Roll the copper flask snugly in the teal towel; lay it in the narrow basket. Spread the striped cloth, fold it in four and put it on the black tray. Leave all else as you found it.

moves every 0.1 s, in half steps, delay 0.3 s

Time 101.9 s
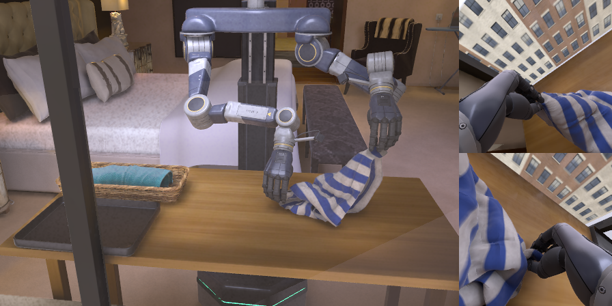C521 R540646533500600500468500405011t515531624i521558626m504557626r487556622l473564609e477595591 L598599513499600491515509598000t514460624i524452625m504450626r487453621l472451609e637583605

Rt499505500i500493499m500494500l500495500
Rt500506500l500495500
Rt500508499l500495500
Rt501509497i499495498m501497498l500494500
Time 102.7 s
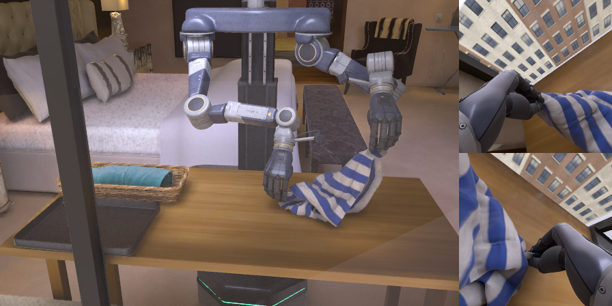C521 R540646533500600500468500405000t515535626i521550625m504547626r487547622l472551610e477595591 L598599513499600491515509598000t514460624i524452625m504450626r487453621l472451609e637583605

hold
R494488505 L500496503502500499500
R488478508500498500500 L502494506504500499500
R479464513e476492494 L505490509506498500500
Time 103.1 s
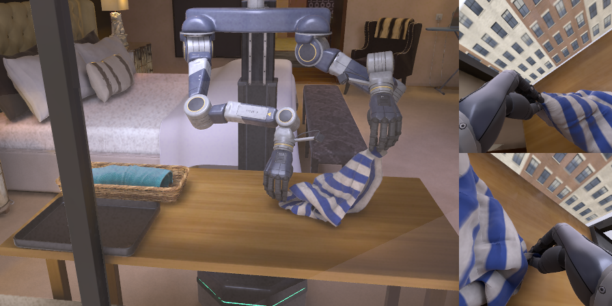C521 R540646533500600500468500405000t515536625i521550625m505547626r487547622l472549610e477595591 L598599513499600491515509598000t514460624i524452625m504450626r487453621l472451609e637583605

R473450521500498500500e469492492 L508484512507496499500
R467436526e464492494 L508482519509496498500
R461428531500496500500 L506482526509496498500
R455424536 L504480533504494499500
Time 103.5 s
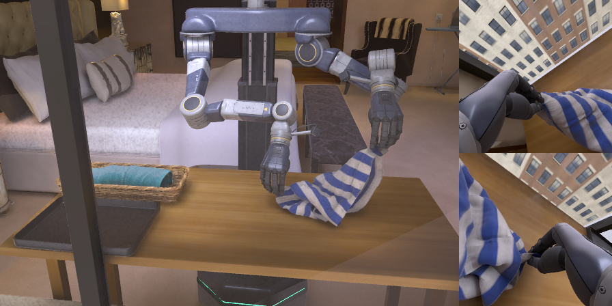C521 R537640535500600500469500405000t515536625i522550625m506547626r487547622l472549610e474594590 L599597514499600495514505599000t514460624i524452625m504450626r487453621l472451609e638582604

R452424539500496500500 L501478538503492500500
R450422540500494500500e461484497 L501478541500492500500
R450422540501494502500e461480494 L501480544500492500500
R451422542501494502500e466480494 L501482544502492499500e513492521
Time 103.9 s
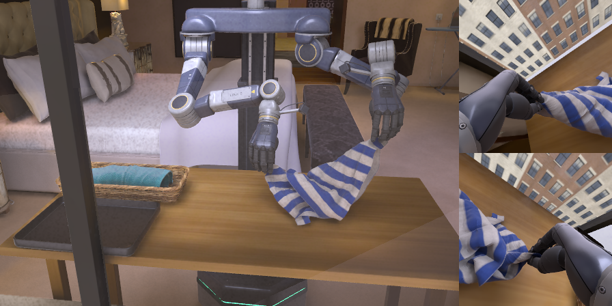C521 R529624541500600500471500404000t515536625i522550625m506547626r487547622l472549610e465593590 L600593520500600500510500599000t514460624i524452625m504450626r487453621l472451609e639579605

R450424543501494502500e469480498 L501480544502492499500
R447426543503494500500e459466493 L499480551503492500500
R445430547504494499500e437430485 L494482558503490500500
R442436549504494499500e420406489 L491484563504488499500
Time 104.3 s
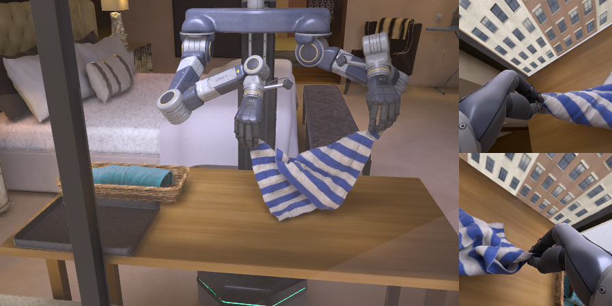C521 R518607550500600500475500403000t515536625i522550625m506547626r487547622l472549610e456590590 L601589529500600500504500600000t514460624i524452625m504450626r487453621l472451609e642578609

R439442552506492500500e419408503 L489484567504488499500
R444448548506492500500e432426513 L489486564504490499500
R451454542504494499500e443444520 L493488556504492499500e511480519
R466466531504496499500e459462517 L495490541504494499500e514470517
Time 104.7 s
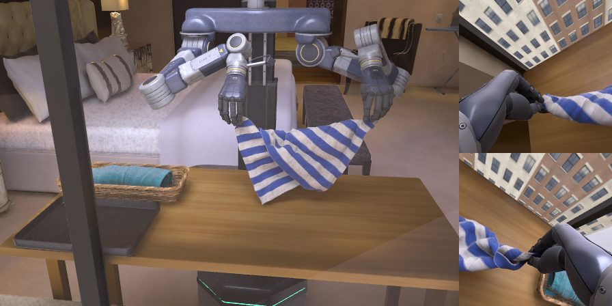C521 R506593560500600501480501402000t515536625i522550625m506547626r487547622l472549610e443577588 L600586542500600502495498600000t514460624i524452625m504450626r487453621l472451609e644577614

R480478520e476476512 L496494527503496500500e510474512
R489490509503498500500e488488508 L498498513503498500500e507486505
L498498504
hold
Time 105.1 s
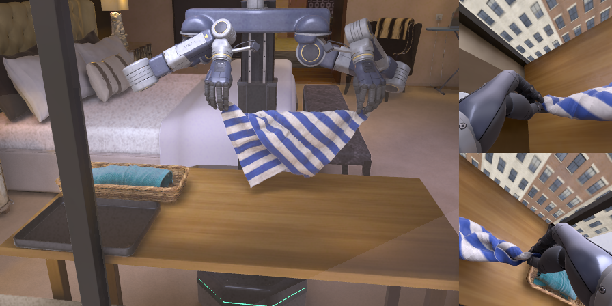C521 R497584568500600504484504401000t515536625i522550625m506547626r487547622l472549610e430564591 L599584552501600504490496599000t514460624i524452625m504450626r487453621l472451609e646573619

hold
hold
hold
hold
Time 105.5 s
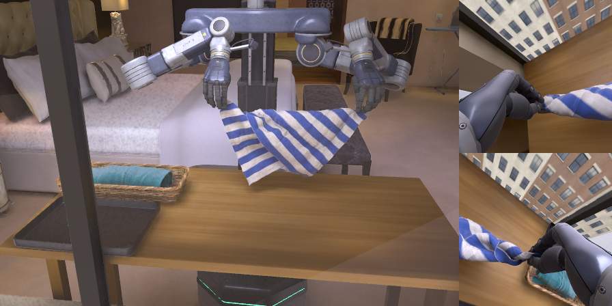C521 R496583569500600505485505401000t515536625i522550625m506547626r487547622l472549610e428562592 L599584553501600506489495599000t514460624i524452625m504450626r487453621l472451609e647571620

hold
hold
hold
hold
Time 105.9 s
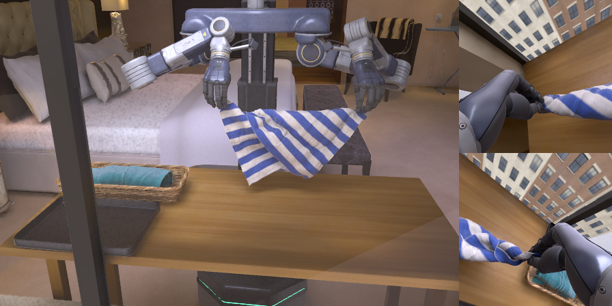C521 R496583569500600505485505401000t515536625i522550625m506547626r487547622l472549610e429562592 L599583553501600505489495599000t514460624i524452625m504450626r487453621l472451609e647571620

hold
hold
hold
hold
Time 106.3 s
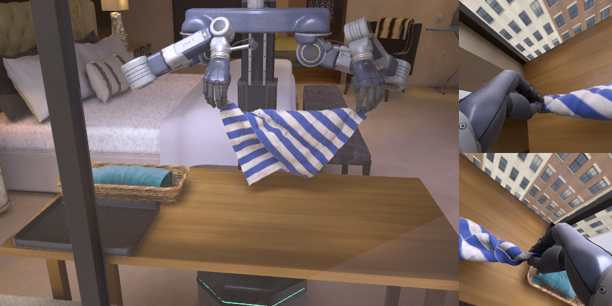C521 R496583569500600505485505401000t515536625i522550625m506547626r487547622l472549610e429562592 L599584553501600505489495599000t514460624i524452625m504450626r487453621l472451609e647571620

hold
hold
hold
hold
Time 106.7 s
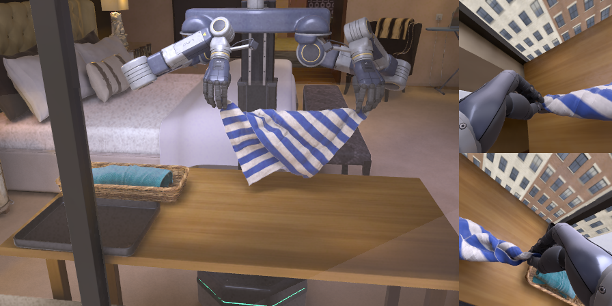C521 R496583569500600505485505401000t515536625i522550625m506547626r487547622l472549610e429562592 L599584553501600505489495599000t514460624i524452625m504450626r487453621l472451609e647571620

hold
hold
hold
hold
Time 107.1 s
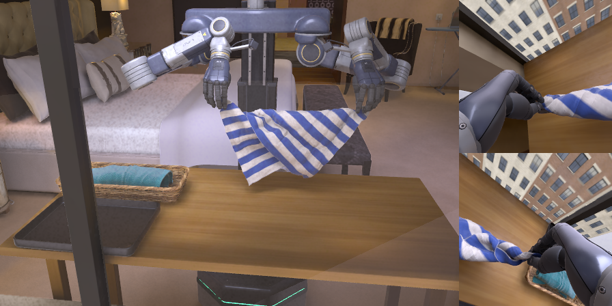C521 R496583569500600505485505401000t515536625i522550625m506547626r487547622l472549610e429562592 L599584553501600505489495599000t514460624i524452625m504450626r487453621l472451609e647571620

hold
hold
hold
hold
R497510503e488492508 L501510502
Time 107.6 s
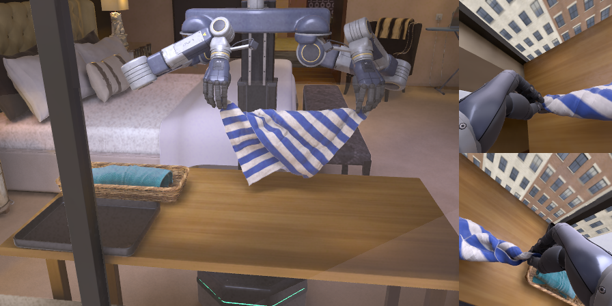C521 R496583569500600505485505401000t515536625i522550625m506547626r487547622l472549610e429562592 L599584553501600505489495599000t514460624i524452625m504450626r487453621l472451609e647571620

R493524501502500499500e473484518 L504524499
R485536489e462482527 L505536488
R481544474e461474531 L505544472502500499500
R478540450502500499500e470478526 L500540448
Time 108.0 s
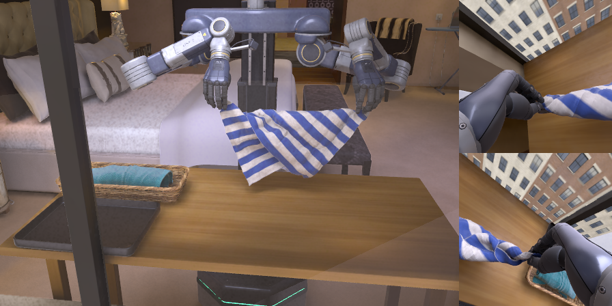C521 R496584569500600505485505401000t515536625i522550625m506547626r487547622l472549610e428562593 L599585553501600506489495599000t514460624i524452625m504450626r487453621l472451609e647572620

R480532427e488494513 L495532426
R481528413497500500500e498508504 L491528413498500501500
R482528411496500501500e506522498 L489528410496500501500
R484534414493500501500e509532495 L487534411492500499500
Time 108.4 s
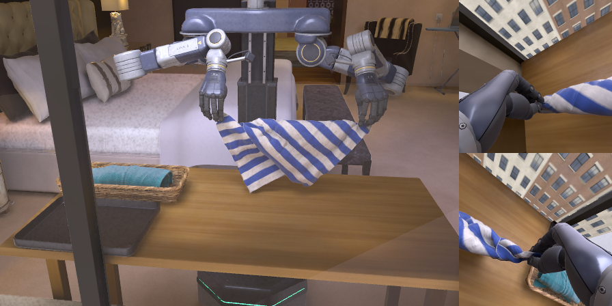C521 R493593563501600507485507401000t515536625i522550625m506547626r487547622l472549610e420557598 L600593546501600507489494599000t514460624i524452625m504450626r487453621l472451609e645576619

R485542415488500502500 L487542414488500502500
R487552419486500502500 L487550419486498502500
R489558425483500501500 L487556427483498501500e473530478
R490566430483500501500 L488564431481500503500e474534485
